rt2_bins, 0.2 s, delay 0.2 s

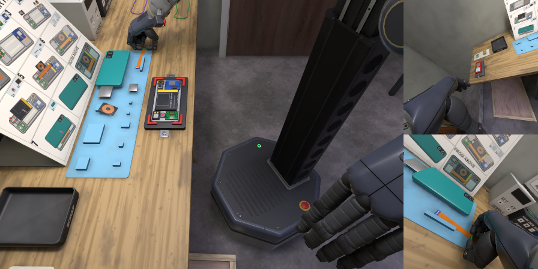R 365 -397 848, -2 -3 -100, 85 -52 0, 6, tips 17 31 107, 18 60 108, 6 43 74, -10 40 66, -22 39 60. L 333 359 1117, 0 0 -100, -100 0 0, 96, tips 15 12 123, 21 -106 124, 4 -106 125, -13 -107 122, -28 -104 102. Base. Camera 536 389 1420, -26 -53 -81, -89 45 -1

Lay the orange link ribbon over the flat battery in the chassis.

0 128 128 128 128 128 128 255 128 128 128 128 126 128 128 128 128 128 128 128 128 128 128 128 128 128 128 128 128 0 128 128 128 128 128 128 128 128 128 128 128 128 128 128 128 128 128 128
